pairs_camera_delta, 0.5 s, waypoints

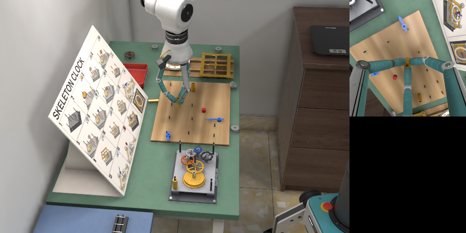R 10 -51 1375, 2 76 65, -47 -56 68, 8, tips 0 -11 199, 9 5 199, -9 5 199. Base. Camera 946, -2 -76 -65

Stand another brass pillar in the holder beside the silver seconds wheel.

position x=+3 y=+77 z=-109 rotation rx=-0.2 ry=-0.1 rz=+0.1 grip=-8 thumb thumb_x=+0 thumb_y=+7 thumb_z=-2 index index_x=-7 index_y=-5 index_z=-3 middle middle_x=+8 middle_y=-5 middle_z=-3 | base forward=+0 left=+0 turn_left=+0.0
